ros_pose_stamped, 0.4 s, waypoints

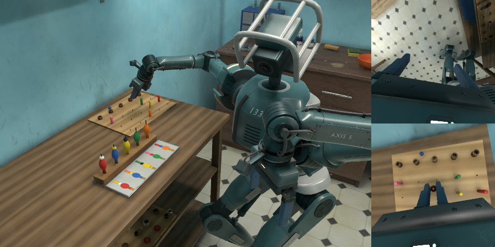R 390 -588 105, 35 -38 -86, -73 -69 1, 16. L 270 379 281, 0 0 -100, 0 -100 0, 110. Base. Camera 611 828 822, -27 -80 -53, -94 33 -2
right_pose: {position: {x: 0.3899, y: -0.5879, z: 0.1051}, orientation: {x: 0.886, y: -0.381, z: 0.242, w: 0.108}}
right_gripper: {position: 0.0155}
left_pose: {position: {x: 0.2701, y: 0.3788, z: 0.2811}, orientation: {x: -1.000, y: -0.001, z: 0.000, w: 0.000}}
left_gripper: {position: 0.1100}
base: {forward: 0.0000, left: 0.0000, turn_left: 0.000}

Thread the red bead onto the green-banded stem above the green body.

right_pose: {position: {x: 0.4054, y: -0.4829, z: 0.1204}, orientation: {x: 0.906, y: -0.335, z: 0.242, w: 0.091}}
right_gripper: {position: 0.0000}
left_pose: {position: {x: 0.2701, y: 0.3788, z: 0.2811}, orientation: {x: -1.000, y: -0.001, z: -0.001, w: 0.000}}
base: {forward: -0.0002, left: -0.0001, turn_left: 0.000}
